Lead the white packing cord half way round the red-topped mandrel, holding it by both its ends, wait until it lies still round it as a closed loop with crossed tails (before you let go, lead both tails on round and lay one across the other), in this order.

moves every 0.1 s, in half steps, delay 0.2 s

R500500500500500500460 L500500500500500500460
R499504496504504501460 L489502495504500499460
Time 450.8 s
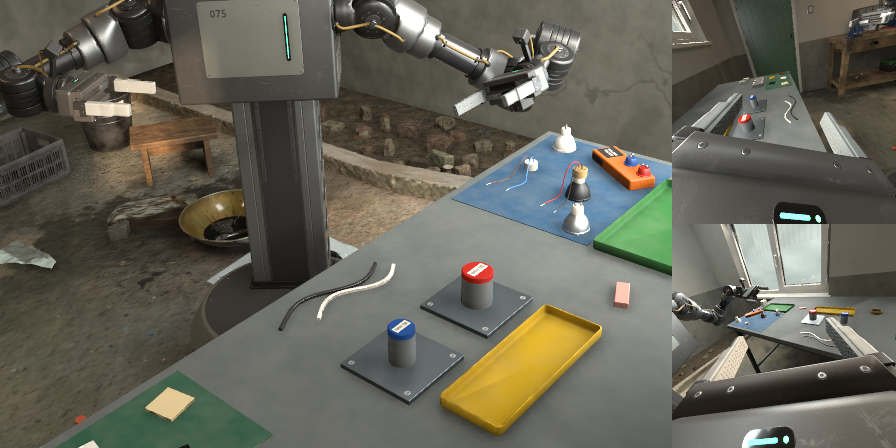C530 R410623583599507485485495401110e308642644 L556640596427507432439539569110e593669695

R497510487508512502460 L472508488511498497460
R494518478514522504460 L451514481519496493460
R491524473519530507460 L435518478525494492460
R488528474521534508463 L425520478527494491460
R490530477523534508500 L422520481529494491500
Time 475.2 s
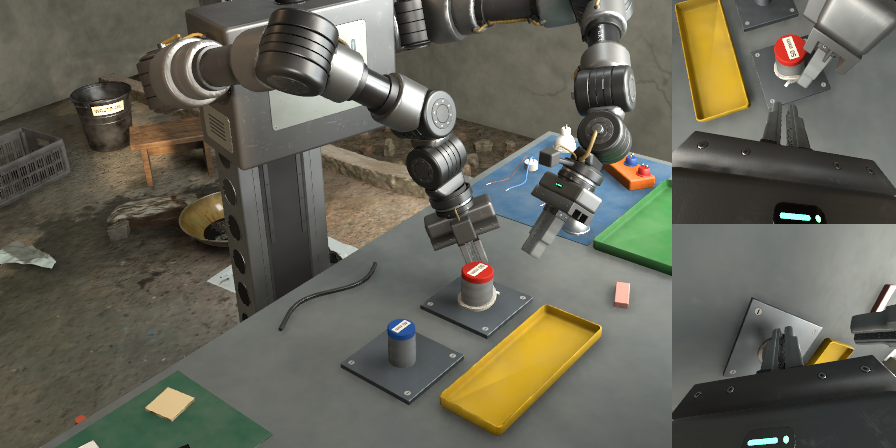C530 R550691532531593483595469502005e481588525 L569679533446577467467516593009e611599614

R493504502493486525500e532504534 Le501486511
R494502500495492517500 L499498502
hold
hold
R500500500
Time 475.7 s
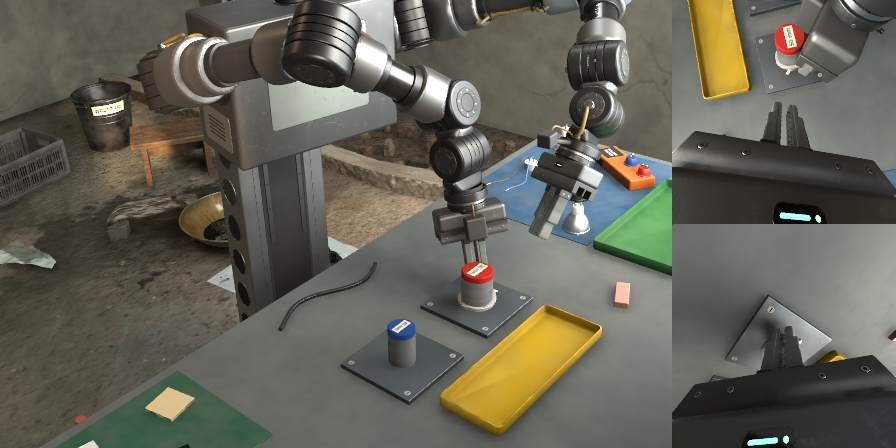C530 R548693533513597481598490515005e490589533 L572675538454581465461517591009e614594622

hold
R500500500500500500519
hold
hold
R500500500
hold
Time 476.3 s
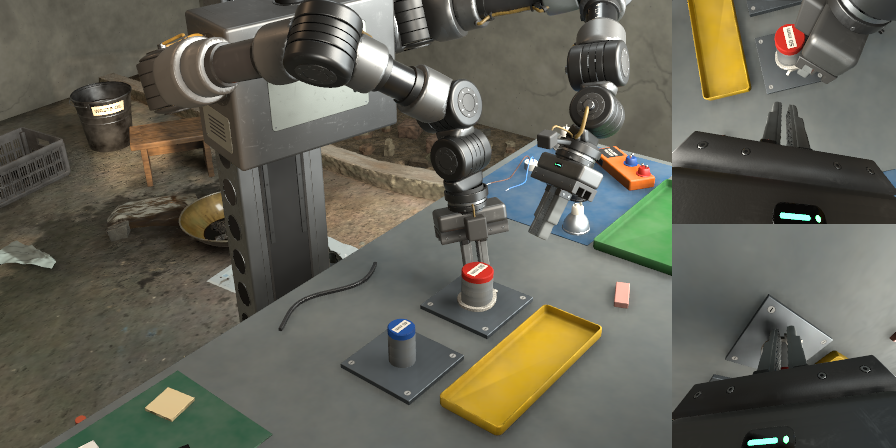C530 R548693533512597481598491515018e490589534 L572675538454581465462517591009e614594621

hold
R500498500
R499490504
R500478508
R501460513501504496500
R500444515505508491500
R494438513508516486500
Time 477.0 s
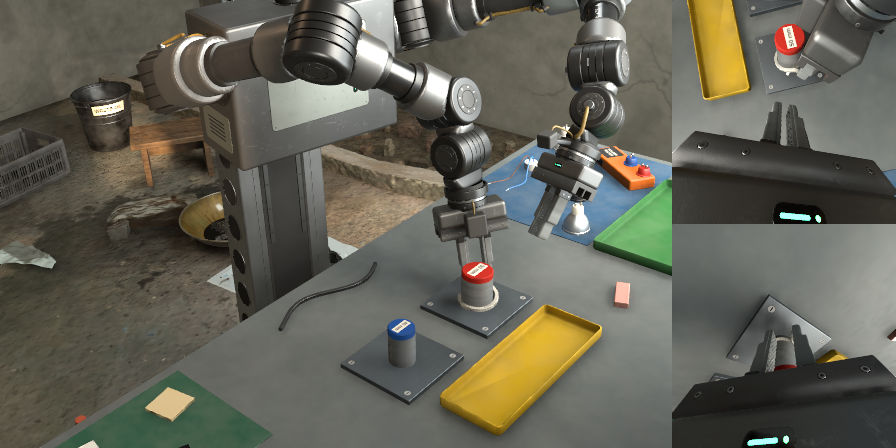C530 R548691534512597481598490515024e490587534 L572675538454581465462517591009e614594621

R489440509511522482500
R479442507512526478500
R469444506512528478500
R455448506512526478500
R442452507512526478500
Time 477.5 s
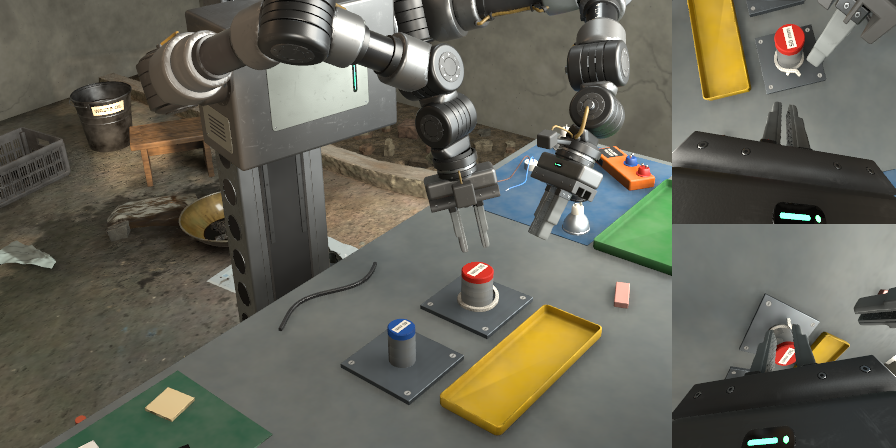C530 R546677536522596485597478499024e480578529 L572675538454581465462517591009e614594621

R425458509512526478500
R416464511510524480500
R425476509509520484500
R442486507507514489500
R468496504
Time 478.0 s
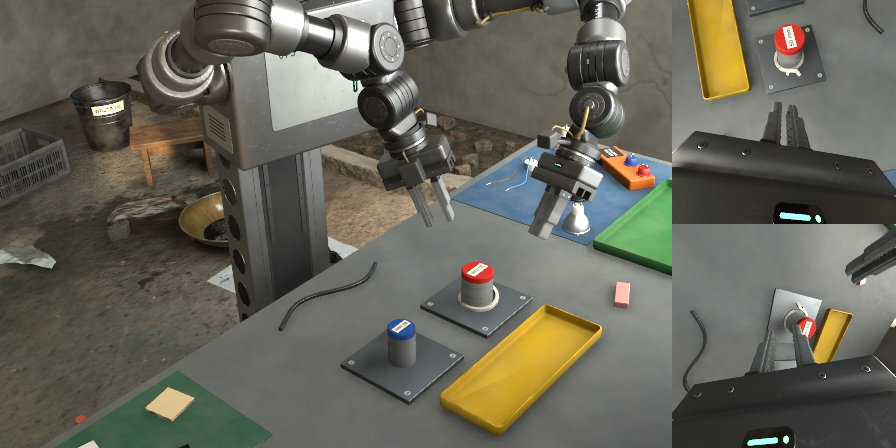C530 R531665538537592487589461475024e460571519 L572675538454581465462517591009e614594621

hold
R499500502500500500500
hold
hold
hold
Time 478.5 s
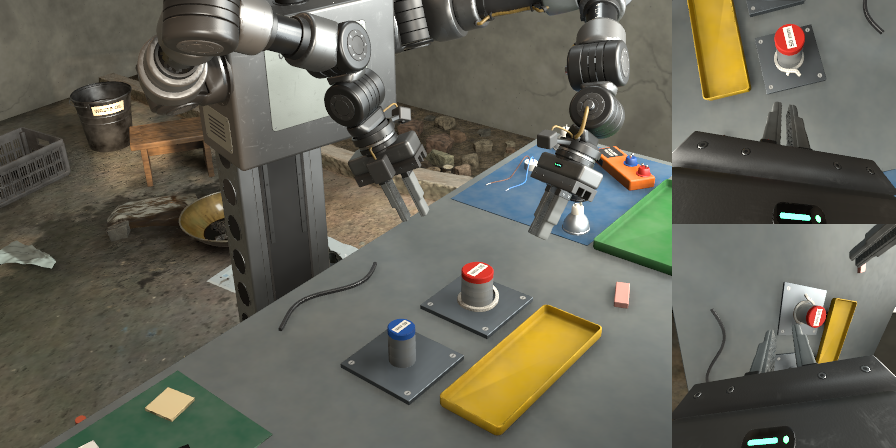C530 R523664539541590487585457469024e452570516 L572675538454581465462517591009e614594621

hold
hold
hold
hold
hold
